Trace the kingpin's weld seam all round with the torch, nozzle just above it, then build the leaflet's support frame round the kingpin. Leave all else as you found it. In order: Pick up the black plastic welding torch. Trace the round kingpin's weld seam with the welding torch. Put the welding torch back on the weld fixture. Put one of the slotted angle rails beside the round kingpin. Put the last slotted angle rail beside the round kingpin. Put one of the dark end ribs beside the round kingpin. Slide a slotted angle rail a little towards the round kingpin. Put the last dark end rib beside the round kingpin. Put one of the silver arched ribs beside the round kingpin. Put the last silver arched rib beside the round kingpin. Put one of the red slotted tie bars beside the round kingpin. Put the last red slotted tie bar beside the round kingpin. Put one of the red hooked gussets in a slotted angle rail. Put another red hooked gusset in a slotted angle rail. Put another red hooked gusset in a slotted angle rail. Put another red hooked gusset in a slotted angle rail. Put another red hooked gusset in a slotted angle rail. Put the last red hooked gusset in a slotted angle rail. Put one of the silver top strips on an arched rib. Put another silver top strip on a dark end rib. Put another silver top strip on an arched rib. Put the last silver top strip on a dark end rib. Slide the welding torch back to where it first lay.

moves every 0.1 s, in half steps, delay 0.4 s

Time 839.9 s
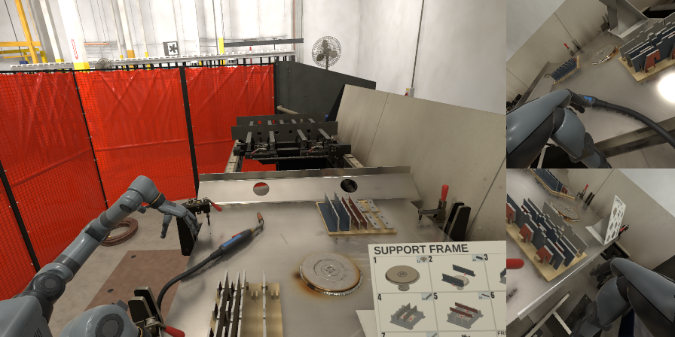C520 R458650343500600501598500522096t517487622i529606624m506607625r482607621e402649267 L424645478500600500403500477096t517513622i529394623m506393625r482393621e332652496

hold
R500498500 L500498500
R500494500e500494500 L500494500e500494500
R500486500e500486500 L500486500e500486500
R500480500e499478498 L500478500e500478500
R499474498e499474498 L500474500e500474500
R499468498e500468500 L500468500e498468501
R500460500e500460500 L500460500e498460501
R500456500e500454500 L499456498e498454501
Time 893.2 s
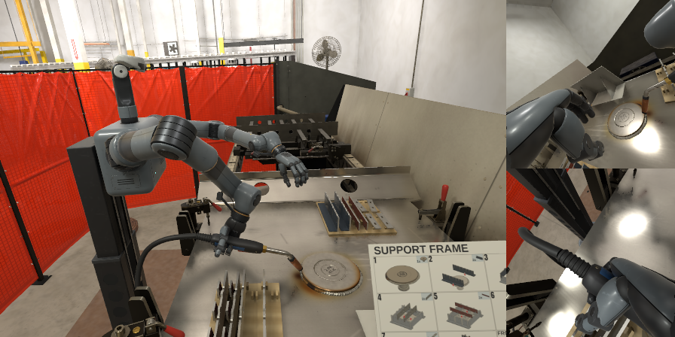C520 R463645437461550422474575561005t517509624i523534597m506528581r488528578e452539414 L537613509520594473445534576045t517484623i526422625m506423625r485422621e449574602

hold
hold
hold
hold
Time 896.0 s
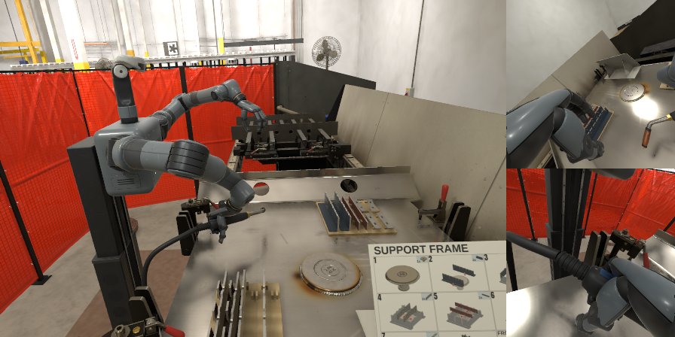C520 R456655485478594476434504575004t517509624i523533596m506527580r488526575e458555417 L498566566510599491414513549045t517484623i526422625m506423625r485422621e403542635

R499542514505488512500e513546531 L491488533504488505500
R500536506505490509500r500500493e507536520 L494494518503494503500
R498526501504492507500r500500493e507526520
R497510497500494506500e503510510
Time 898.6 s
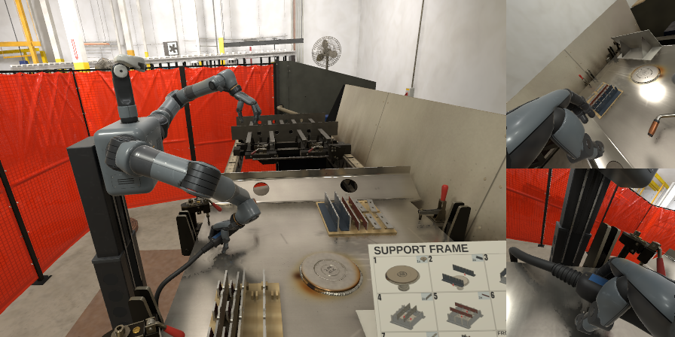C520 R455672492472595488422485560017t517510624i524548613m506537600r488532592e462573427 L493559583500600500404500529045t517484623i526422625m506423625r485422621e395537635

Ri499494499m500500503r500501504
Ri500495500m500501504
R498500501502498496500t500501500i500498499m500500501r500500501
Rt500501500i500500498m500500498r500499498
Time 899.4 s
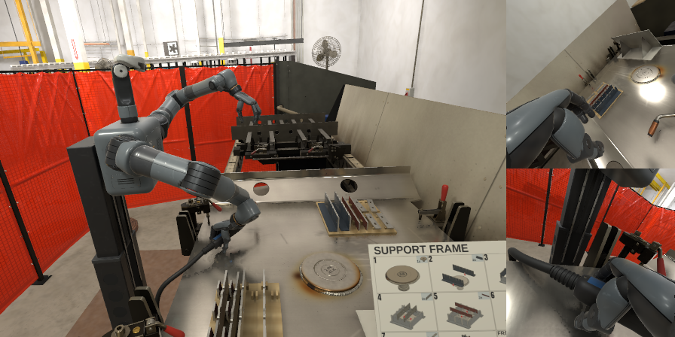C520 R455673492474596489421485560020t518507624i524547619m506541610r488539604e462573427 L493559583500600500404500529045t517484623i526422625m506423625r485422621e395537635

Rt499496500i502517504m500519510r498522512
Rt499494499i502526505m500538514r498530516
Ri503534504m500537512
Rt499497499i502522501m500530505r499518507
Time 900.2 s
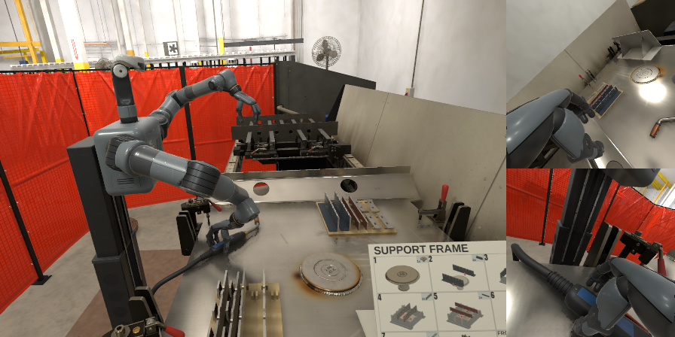C520 R455672492474596488421486560062t517502623i527582624m506580623r485569618e462572427 L493559583500600500404500529045t517484623i526422625m506423625r485422621e395537635

Rt500505500
Rt500505500
Rt500505500
hold
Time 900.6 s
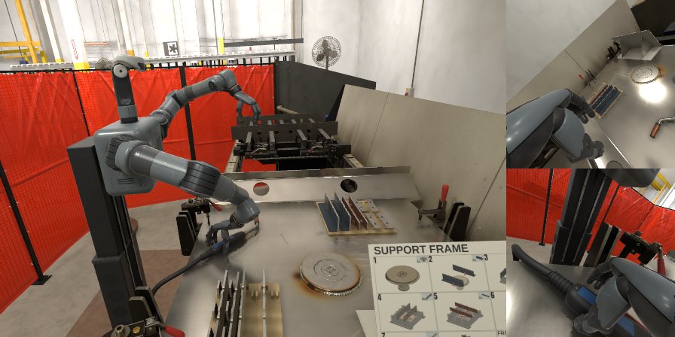C520 R455672492474596489421485560060t517507624i527583625m506584624r484582621e462572427 L493559583500600500404500529045t517484623i526422625m506423625r485422621e395537635

Rt500505500
hold
Rt500505500
R497492500t500506500
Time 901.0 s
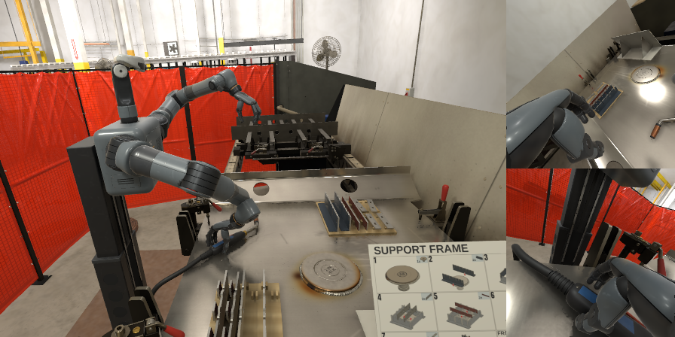C520 R455672492474596489421485560058t517509624i527583625m506583624r484583621e462572427 L493559583500600500404500529045t517484623i526422625m506423625r485422621e395537635

R499478498
R502460499t501506500
R505446496
R503438495
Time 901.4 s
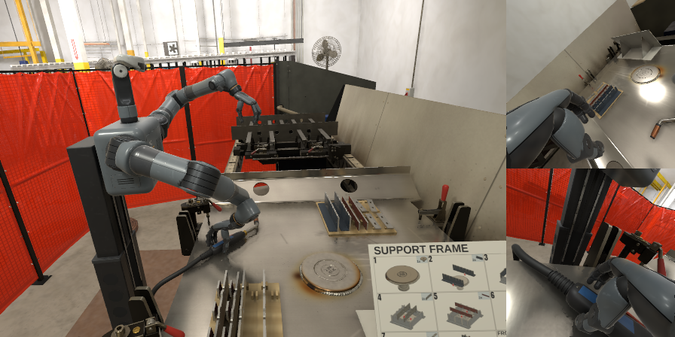C520 R455672492474596489421485560058t516509624i527583625m506583624r484583621e462572427 L493559583500600500404500529045t517484623i526422625m506423625r485422621e395537635

R505434493t501500500e494456484
R505432493t500497500
R505434493t500496500
R506442495
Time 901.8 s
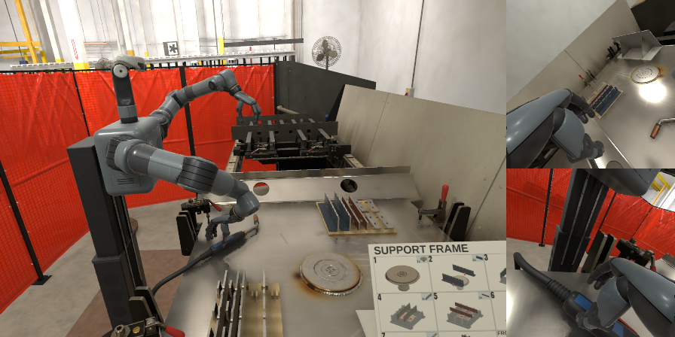C520 R456663491474596489421485560052t517514624i527583625m506583624r484583621e462568424 L493559583500600500404500529045t517484623i526422625m506423625r485422621e395537635

R505454496
R502470496
R500488497
hold
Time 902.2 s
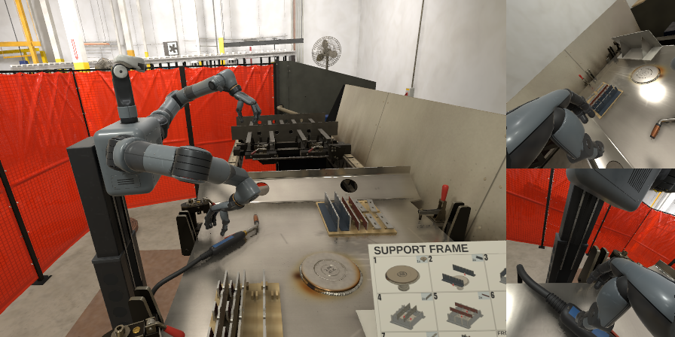C520 R457649490474596489421486559055t517512624i527583625m506583624r484583621e460559419 L493559583500600500404500529045t517484623i526422625m506423625r485422621e395538635

hold
hold
hold
R503500500
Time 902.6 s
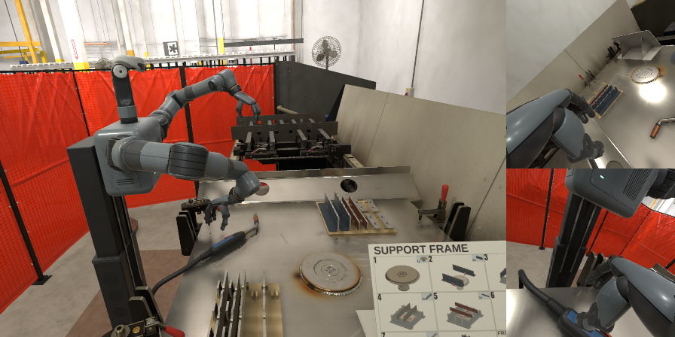C520 R457644489474596489421485559056t517511624i527583625m506583624r484583621e458556417 L493559583500600500404500529045t517484623i526422625m506423625r485422621e395538635

hold
R502500499
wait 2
R500500500
Rt500497500i500503500m500501500
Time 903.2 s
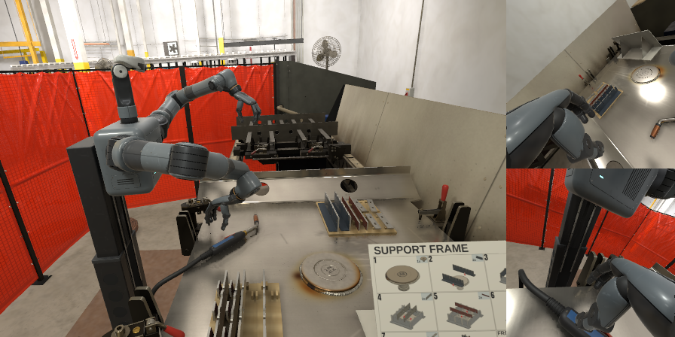C520 R458644489474596489421485559056t517511624i527583625m506583624r484583621e458556417 L493559583500600500404500529045t517484623i526422625m506423625r485422621e395538635

Rt500491501i501509501m500506501r501488497
Rt500483500i502518500m500515501r503466480
Rt500481499i502518499m500520500r503461461
Rt500485497i501510498m500517499r501472452
Rt500492498i501506498m500510499
Rt500496499r500498484
Rr500500495
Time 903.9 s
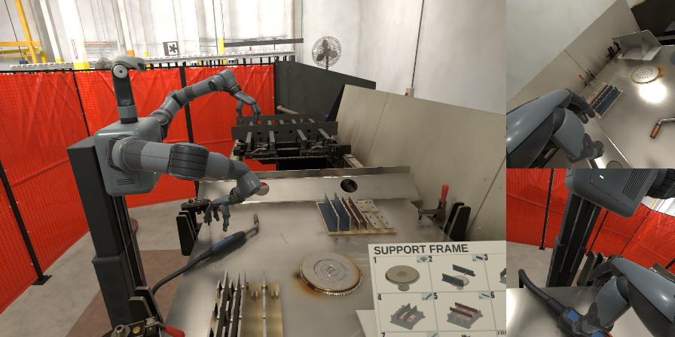C520 R458644489474596489421485559080t517499624i528597626m506593626r486558610e458556417 L493559583500600500404500529045t517484623i526422625m506423625r485422621e395538635

hold
R502500499500502500500t500510502i500497501m500496500
R506498495499508498500t500512502i499491501m500491500
R511496491499514498500i499489500m500488500e492486491
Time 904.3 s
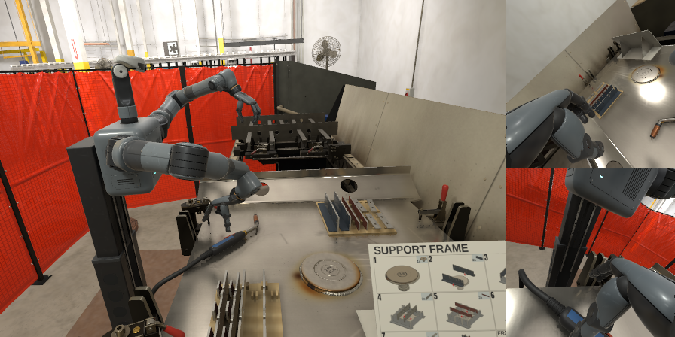C520 R458644489474596489421485559096t517487622i529604624m506607625r487540568e458556417 L493559583500600500404500529045t517484623i526422625m506423625r485422621e395538635

R517494486499520498500t500510500i499490499m500488500
R523492483500526497500t500511500i499491499m500488500
R527490480500532497500t500510500i499489500m500488500
R529488476500536497500t500512500i499487500m500488500
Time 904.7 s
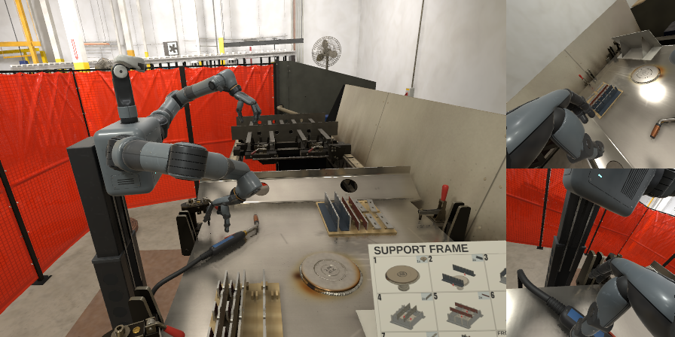C520 R459644488474596489423486563086t517497624i528597626m506601625r487540567e458556417 L493559583500600500404500529045t517484623i526422625m506423625r485422621e395538635

R531488474499538496500t500511500i499488500m500488500
R532488476499538496500t500510500i499488500m500488500
R533488477499538496500t500509500i499488500m500488500
R533490477499536496500t500509500i499488500m500488500e469482476
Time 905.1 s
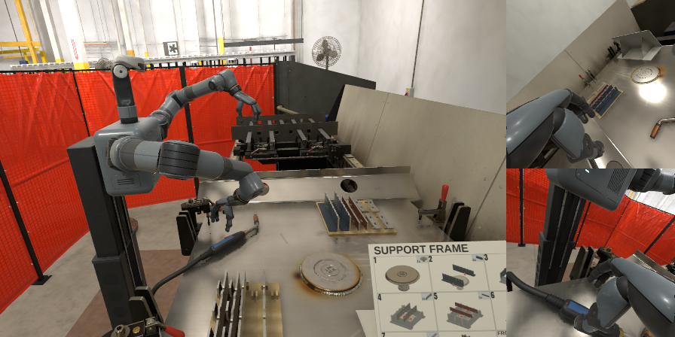C520 R464642485474596494438488577060t517508624i527584625m506585625r487540567e454553412 L493559583500600500404500529045t517484623i526422625m506423625r485422621e395538635

R532490476499536496500t500510500i500495500m500489500e473482481
R532488476499538496500t500510500i500495500m500495500
R532488476499538496500t500501499m500499499
R532488476499536496500t501509497i499492498m500495498r500500498
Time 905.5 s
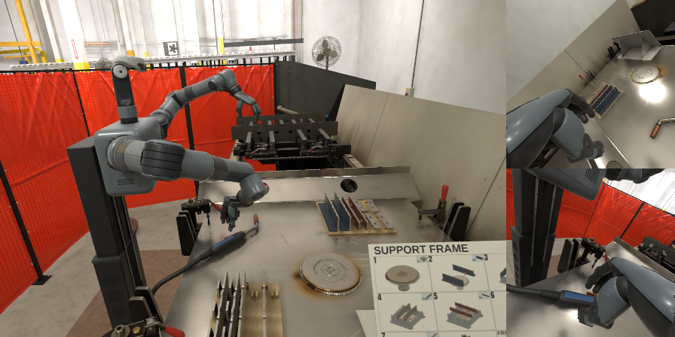C520 R471639480476597500461490592033t517520624i526569625m506571625r487540567e446550405 L493559583500600500404500529045t517484623i526422625m506423625r485422621e395538635

R532488476499536496500t500503500i500498500m500498500r500500499
R532490476499538496500t500509498i500497499m500496499r500500499
R532490476499538496500t501515495i500494498m500494497r500500497
R532488476499538496500t499498501i500502501m500501501r500500501
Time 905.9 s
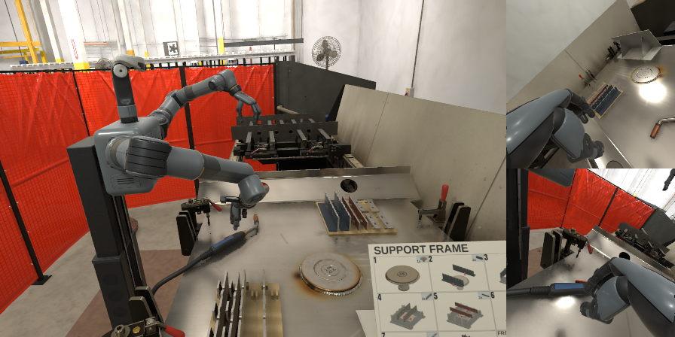C520 R479637475479598506488492599018t517529624i525563625m506563624r487540567e440547400 L493559583500600500404500529045t517484623i526422625m506423625r485422621e395537635

R532488476499538496500
R532488476499538496500
R532488476499538496500t500496501
R533488477499538496500
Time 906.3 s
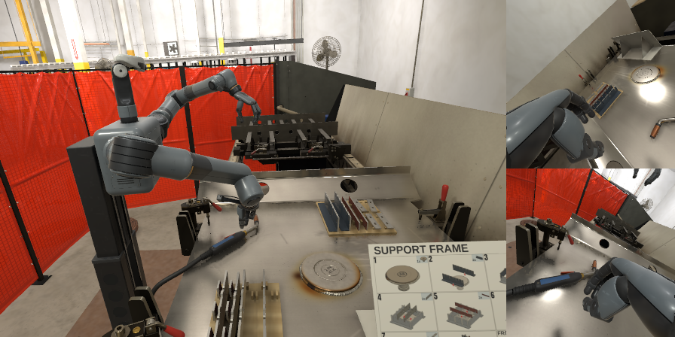C520 R486635470484598510516493599000t518541620i524556623m506557622r487540564e433545396 L493559583500600500404500529045t517484623i526422625m506423625r485422621e395537635

R532488479497536497500
R530490477497538497500e482486497
R533490477496538498500
R535488476496538498500
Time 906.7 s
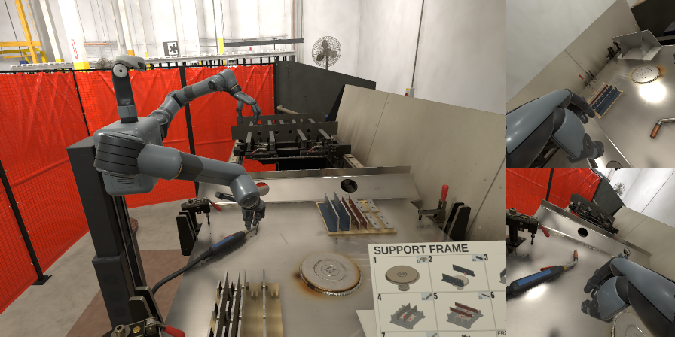C520 R493632465490599513543493590013t517532624i525562625m506561625r487540567e428543394 L493559583500600500404500529045t517484623i526422625m506423625r485422621e395537635

R535488476494538500500
R533488477497538500500
R533488477497538500500
R532488476497540500500
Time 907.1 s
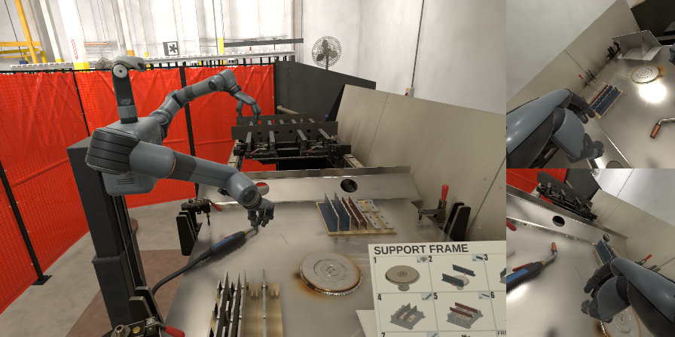C520 R501630460494599513566494575013t517532624i525562625m506561625r487540567e424540393 L493559583500600500404500529045t517484623i526422625m506423625r485422621e395537635

R535488476496540498500
R536486478496540498500
R533488477496538501500
R535488476496538501500
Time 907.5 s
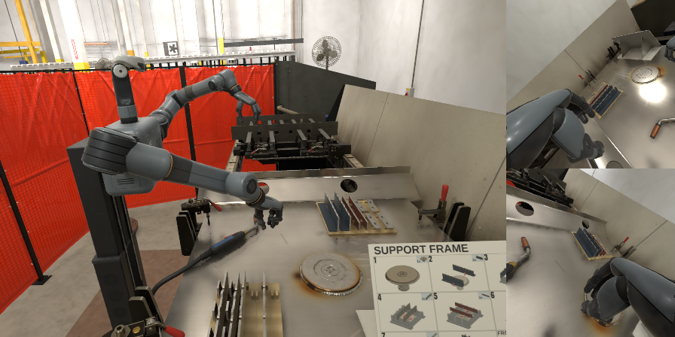C520 R508627455497599511584497554013t517532624i525562625m506561625r487540567e423540393 L493559583500600500404500529045t517484623i526422625m506423625r485422621e395537635

R533488477497538500500
R534486479497538500500
R535486476496538501500
R533488477496538501500e527494514
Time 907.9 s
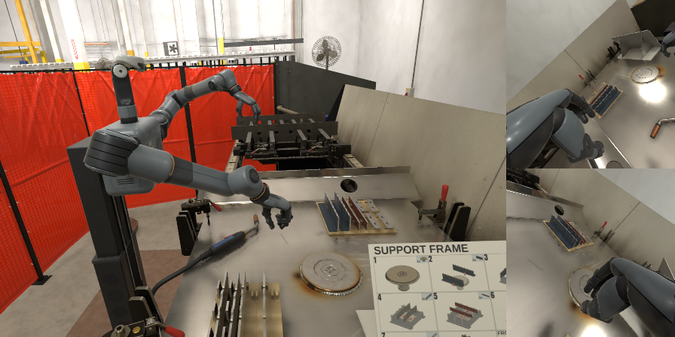C520 R515625450499600509596499528013t517532624i525562625m506561625r487540567e424541393 L493559583500600500404500529045t517484623i526422625m506423625r485422621e395537635

R533488477496538498500
R534486479496538498500
R533486477496538501500
R533486477496536501500
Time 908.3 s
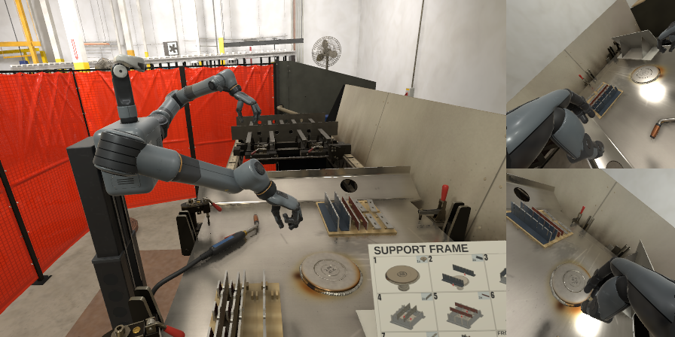C520 R523622445500600506600500500013t517532624i525562625m506561625r487540567e427542394 L493559583500600500404500529045t517484623i526422625m506423625r485422621e395537635

R533488477496536501500
R533488480496536501500
R527490482496530501500
R521492485497524500500
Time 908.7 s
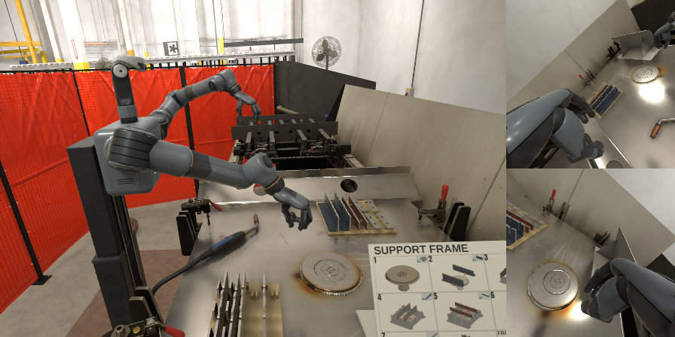C520 R530620440500600504596501472013t517532624i525562625m506561625r487540567e433541397 L493559583500600500404500529045t517484623i526422625m506423625r485422621e395537635

R515494490497518500500
R510494494497512500500
R505496496499506498500
hold
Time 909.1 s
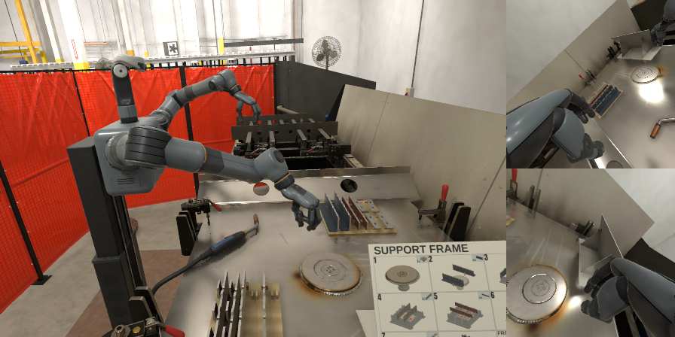C520 R536618435500600501587501450013t517532624i525562625m506561625r487540567e440542402 L493559583500600500404500529045t517484623i526422625m506423625r485422621e395537635

R499500498500500500500
hold
R500500500 B502500500
B509500503
